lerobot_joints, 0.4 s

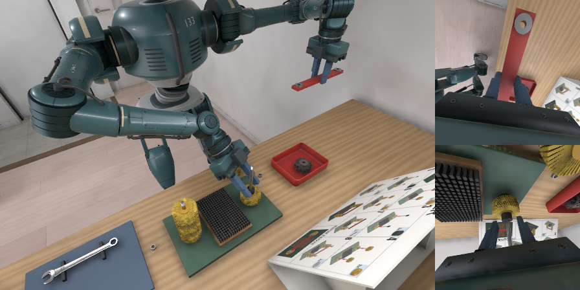R joints 91 18 -115 105 -142 53 -96, 504 28 83, 59 31 -75, -48 88 -2, 40. L joints 96 89 -83 118 -84 102 123, 337 414 227, -1 0 -100, 100 6 -1, 28. Torso joints 372. Base. Camera 804 -205 571, -68 32 -66, 48 88 -6
{"right_j1.pos": 90.9, "right_j2.pos": 17.9, "right_j3.pos": -115.1, "right_j4.pos": 104.7, "right_j5.pos": -142.3, "right_j6.pos": 52.7, "right_j7.pos": -96.1, "right_grip.pos": 36, "left_j1.pos": 96.3, "left_j2.pos": 89.4, "left_j3.pos": -82.9, "left_j4.pos": 118.0, "left_j5.pos": -83.6, "left_j6.pos": 102.1, "left_j7.pos": 122.7, "left_grip.pos": 25, "t1.pos": 372.1, "forward.pos": 0.0, "left.pos": 0.0, "turn_left.pos": 0.0}

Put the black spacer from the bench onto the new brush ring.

{"right_j1.pos": 92.3, "right_j2.pos": 18.3, "right_j3.pos": -114.6, "right_j4.pos": 105.6, "right_j5.pos": -140.6, "right_j6.pos": 53.2, "right_j7.pos": -96.8, "right_grip.pos": 65, "left_j1.pos": 96.4, "left_j2.pos": 89.4, "left_j3.pos": -82.9, "left_j4.pos": 118.0, "left_j5.pos": -83.5, "left_j6.pos": 102.2, "left_j7.pos": 122.7, "left_grip.pos": 0, "t1.pos": 372.2, "forward.pos": -0.1, "left.pos": 0.0, "turn_left.pos": 0.0}
